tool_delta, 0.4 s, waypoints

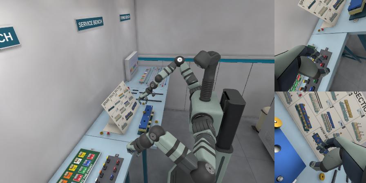R 12 748 1147, 0 100 0, -100 0 8, 36, tips 12 15 104, 20 64 105, 5 64 105, -9 34 55. L -53 690 552, 0 100 0, 76 0 -65, 24, tips 13 -21 104, 19 -57 105, 5 -57 105, -8 -34 55. Base. Camera 842, -3 48 88, 100 6 0

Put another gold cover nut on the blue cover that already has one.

R459502516500500440501t500500500i500500500m500500500r500500500 L500500500500500500501t500500500i500500500m500500499r500500500
